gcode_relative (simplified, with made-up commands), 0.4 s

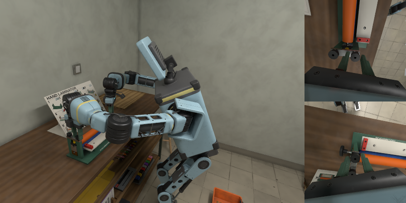R 477 -26 161, 1 0 -100, 0 100 0, 34. L 591 252 160, 0 0 -100, -87 50 0, 34. Base. Camera 226 1009 719, -2 -91 -41, -100 0 5

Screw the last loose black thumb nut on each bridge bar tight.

T1 G91 G1 X-0.2 Y-0.2 Z0.7 A0.2 B-0.1 C19.1 S0.0
T2 G91 G1 X-0.5 Y-0.7 Z0.4 A0.2 B0.0 C19.0 S0.0
